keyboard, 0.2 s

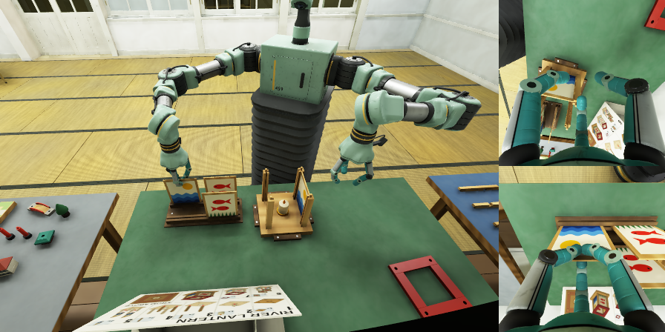R -255 608 592, 0 100 0, 90 0 -44, 2, tips 0 -8 147, 7 3 147, -11 6 147. L 301 514 511, 0 100 0, 78 0 -63, 45, tips 0 31 146, 26 -15 146, -26 -15 147. Base. Camera 763, 0 67 74, 100 0 0

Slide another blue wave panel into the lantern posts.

R> r1 z11 thumb 0 12 -8 index -15 -9 -13 middle 15 -9 -12
